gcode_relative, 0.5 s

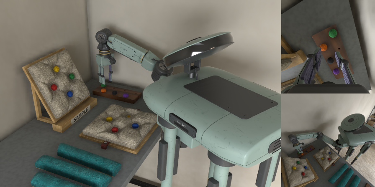R 806 0 95, -1 0 -100, 8 -100 0, 42. Base. Camera -578 744 816, 72 -51 -46, -58 -82 0

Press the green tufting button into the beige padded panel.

G91 G1 X51.8 Y-10.9 Z-18.1 A0.0 B0.2 C-4.0 S41.8
